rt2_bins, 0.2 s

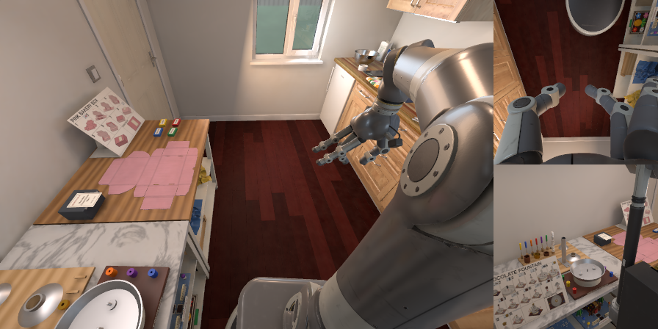R 471 -175 367, 0 0 -100, 0 100 0, 35, tips 0 -31 176, 30 122 159, 0 28 178, -30 122 159. Base. Camera 21 160 782, 70 3 -71, 4 -100 0

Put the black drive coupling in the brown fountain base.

0 128 128 128 128 128 128 195 128 128 128 128 128 128 128 128 128 128 128 128 128 128 130
